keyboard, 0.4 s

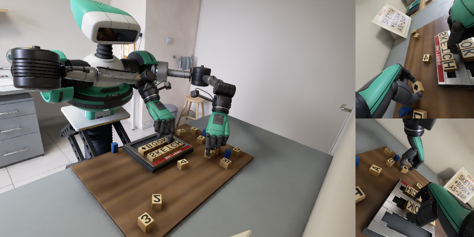R -13 366 641, 3 100 -8, 70 -8 -71, 23, tips 16 21 125, 15 73 126, 7 45 64, -10 43 57, -22 41 51. L 151 379 603, 2 100 6, 23 -7 97, 13, tips 15 -27 124, 15 -67 125, 6 -43 64, -9 -41 58, -21 -41 52. Base. Camera 429, 4 41 91, 99 -10 0

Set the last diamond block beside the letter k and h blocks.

R> a44 r27 s43 i3 q1 j1 thumb 0 3 -1 middle 0 0 7 ring 0 -2 5 little -1 -1 4 L> a44 r32 w19 k2 e38 l2 x13 middle 0 -2 -1 ring -1 -2 -1
